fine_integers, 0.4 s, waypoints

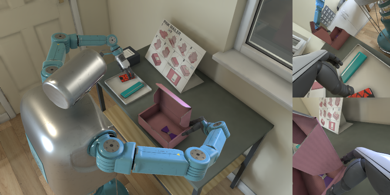R 531 -187 80, -56 55 -62, 82 46 -35, 89, tips 15 -5 124, 21 98 126, 4 99 125. L 507 326 102, 15 -1 -99, -4 100 -2, 70, tips 15 -4 124, 21 -89 125, 4 -89 125. Base. Camera -104 -682 1173, 41 54 -74, 79 -61 0
53077,-18723,7985,-12885,-18342,-1713,8933,1510,-543,12429,2088,9842,12645,404,9937,12531,50741,32626,10155,-563,29864,-245,6988,1504,-420,12424,2112,-8892,12534,377,-8924,12509,0,0,0

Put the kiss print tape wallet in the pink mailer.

53092,-18734,7990,-12884,-18340,-1713,8934,1514,-463,12492,2115,10130,12538,399,9974,12534,53184,37843,9265,2579,29570,-150,6998,1522,-467,12415,2108,-8912,12533,380,-8944,12511,-2,-5,1
